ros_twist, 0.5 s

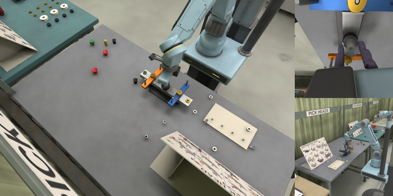R 504 -9 99, -1 0 -100, 97 23 -1, 33. Base. Camera 951 228 775, -40 -31 -86, -63 78 1

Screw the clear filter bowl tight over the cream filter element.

twist: {linear: {x: 0.004, y: 0.021, z: 0.000}, angular: {x: 0.00, y: -0.02, z: -1.33}}
gripper: {position: 0.001}
cmd_vel: {linear: {x: 0.000, y: 0.000}, angular: {z: 0.000}}
